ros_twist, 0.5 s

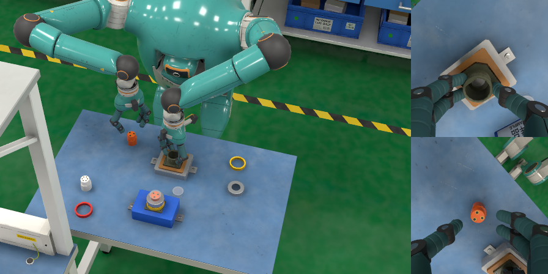R 394 -86 878, 0 0 -100, -73 68 0, 46, tips 0 -32 145, 12 31 146, -12 31 146. L 457 70 854, -1 0 -100, 64 77 -1, 32, tips 0 24 145, 12 -25 147, -12 -25 146. Base. Camera 1608 408 2263, -66 -14 -74, -25 97 4

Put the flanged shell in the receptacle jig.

right_twist: {linear: {x: 0.000, y: 0.000, z: 0.000}, angular: {x: 0.00, y: 0.00, z: 0.00}}
right_gripper: {position: 0.047}
right_thumb: {thumb_x: 0.000, thumb_y: 0.000, thumb_z: 0.000}
right_index: {index_x: 0.000, index_y: 0.000, index_z: 0.000}
right_middle: {middle_x: 0.000, middle_y: 0.000, middle_z: 0.000}
left_twist: {linear: {x: 0.000, y: 0.000, z: -0.008}, angular: {x: 0.00, y: 0.00, z: 0.00}}
left_gripper: {position: 0.017}
left_thumb: {thumb_x: 0.000, thumb_y: 0.000, thumb_z: 0.000}
left_index: {index_x: 0.000, index_y: 0.000, index_z: 0.000}
left_middle: {middle_x: 0.000, middle_y: 0.000, middle_z: 0.000}
cmd_vel: {linear: {x: 0.000, y: 0.000}, angular: {z: 0.000}}
